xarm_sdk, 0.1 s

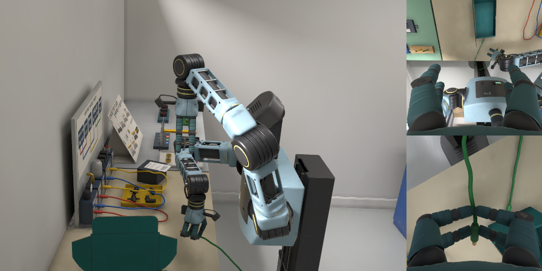R 276 -53 98, 0 1 -100, 42 91 1, 0, tips 19 -8 109, 19 8 108, -19 12 108, -19 -11 107. L 331 109 544, 0 0 -100, 0 -100 0, 112, tips 19 66 131, 19 -66 131, -19 -66 131, -19 66 131. Base. Camera 358 1358 1032, -6 -93 -35, -100 4 6
right.set_servo_cartesian([276.5, -53.0, 98.5, 179.5, -0.2, 155.4])
right.set_gripper_position(0)
right.move_thumb(18.6, -7.8, 108.7)
right.move_index(18.6, 8.1, 108.4)
right.move_middle(-18.6, 12.3, 107.7)
right.move_ring(-18.6, -10.7, 107.2)
left.set_servo_cartesian([331.2, 109.3, 544.4, 179.8, 0.1, 0.1])
left.set_gripper_position(850)
left.move_thumb(18.6, 66.1, 131.0)
left.move_index(18.6, -66.1, 131.0)
left.move_middle(-18.6, -66.1, 131.0)
left.move_ring(-18.6, 66.1, 131.0)
base.move(0.0, 0.0, 0.0)

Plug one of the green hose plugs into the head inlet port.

right.set_servo_cartesian([285.4, -85.4, 112.1, 180.0, -0.1, 175.9])
right.move_thumb(18.6, 9.8, 90.4)
right.move_index(18.6, -15.5, 80.4)
right.move_middle(-18.6, -11.1, 82.1)
right.move_ring(-18.6, 11.9, 81.8)
left.set_servo_cartesian([331.1, 109.0, 544.5, 179.9, 0.0, 0.1])
